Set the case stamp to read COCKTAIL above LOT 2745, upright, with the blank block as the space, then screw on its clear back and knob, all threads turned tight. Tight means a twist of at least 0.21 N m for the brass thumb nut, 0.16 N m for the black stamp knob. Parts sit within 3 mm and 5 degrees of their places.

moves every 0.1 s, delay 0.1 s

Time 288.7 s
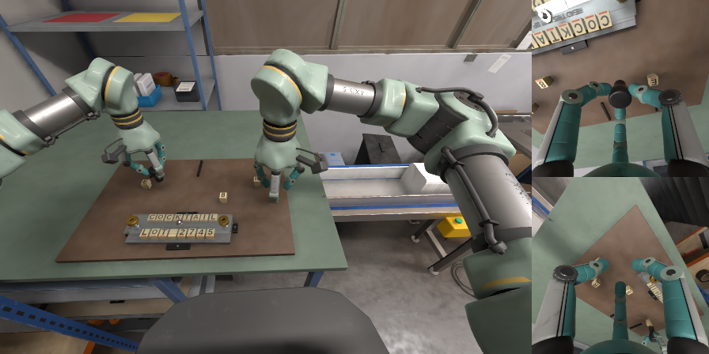C545 R504590330500600500407500463038t500473646i523514647m477513647e573545323 L423597351500600501405500470030t500522647i520489646m480488646e382552294 E497545

L542496437499494500500
L539499441499494500500
L532500452499495500500
L525501464499496500500
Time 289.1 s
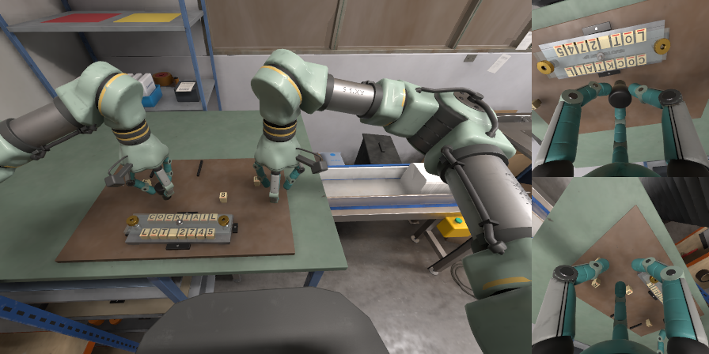C545 R504590330500600500407500463038t500473646i523514647m477513647e573545323 L437596331499600501407499463030t500522647i520489646m480488646e381555293 E497545

L515504478
L508507489i497504499m504503499
hold
L501503499
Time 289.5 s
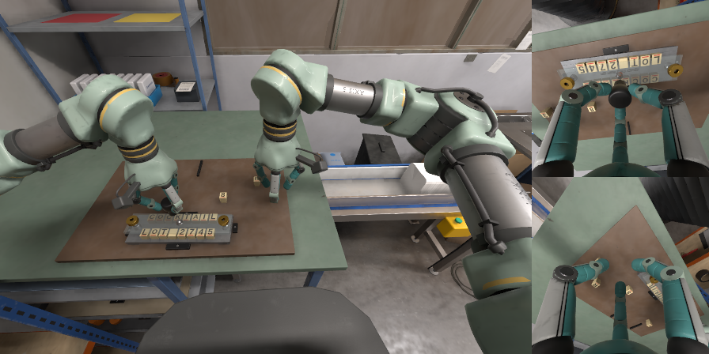C545 R504590330500600500407500463038t500473646i523514647m477513647e573545323 L442598324499600500408499461030t500522647i520489647m480488646e381557294 E497545

hold
L501499499
hold
hold
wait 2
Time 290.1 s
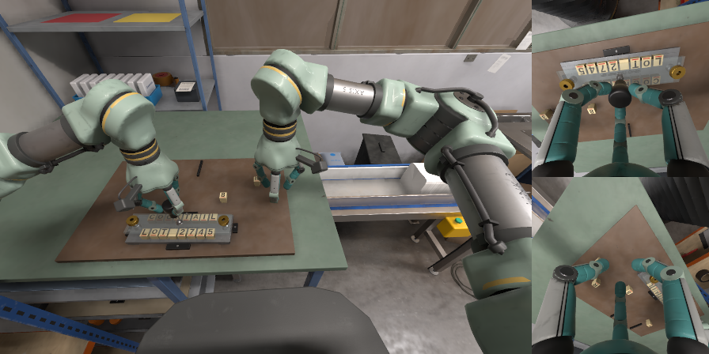C545 R504590330500600500407500463038t500473646i523514647m477513647e573545323 L442598324499600500408499461030t500522647i520489647m480488647e382558294 E497545

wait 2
L501501500500500499500
L501504501
L501507500500500499500
L501508500i496502498m503504498
L501509499
